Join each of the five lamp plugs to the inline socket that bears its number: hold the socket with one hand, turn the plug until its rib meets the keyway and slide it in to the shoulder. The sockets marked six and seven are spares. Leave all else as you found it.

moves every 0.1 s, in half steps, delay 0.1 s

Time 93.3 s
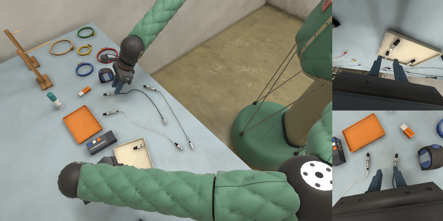C557 R441672387452585478457499590032e551595492 L469674295550582527454500589032e565595268

R540492482498460499500
R540494482500460500500 L504496501
R543496479500460500500
R546496477500462500500
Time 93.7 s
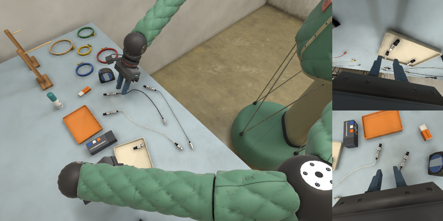C557 R448671383460585465433499574032e551598498 L469674296550582527454500589032e565595268

R546496477500462500500
R548498476500460500500
R550500478500460500500
R550500476500460500500
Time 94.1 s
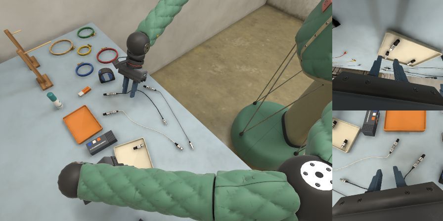C557 R457671378471585456415499553032e552602501 L469674295550582527454500589032e565595268

R551500475500462500500
R551504475501462498500
R551502475501460498500
R551502475500460500500
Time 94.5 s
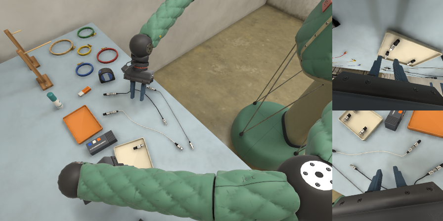C557 R467672373485585450404499528032e552607501 L469674295550582527454500589032e565595268

R551502475498460499500
R550502476500460500500
R550502478500460500500
R548502478500460500500
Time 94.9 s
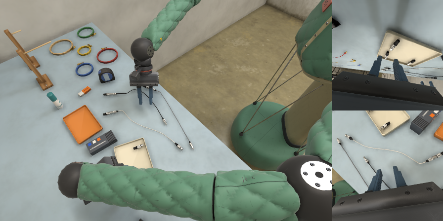C557 R476673367500585448400499499032e552613498 L469674295550582527454500589032e565595268

R546502477501462498500
R544500477500462500500
R538500483500466500500
R530498488500472500500
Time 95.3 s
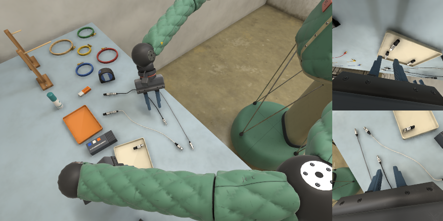C557 R485674362514585450404499472032e552616493 L469674295550582527454500589032e565595268

R521496491500482500500
R516496494500486500500
R511498499
R506498500500496500500
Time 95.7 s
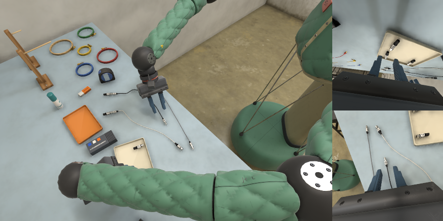C557 R490675360522585453410499457032e552617489 L469674295550582527454500589032e565595268

hold
hold
hold
R510502488500500500486 L516502509498500499487
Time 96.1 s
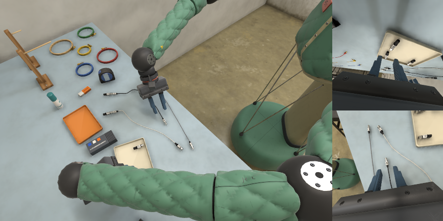C557 R490675360523585453411500455032e552617489 L469674295550582527454500589032e565595268

R517512476 L531508517
R524520465500498500500 L542514520500502500500
R523524469 L540518519
R516526480 L527522514
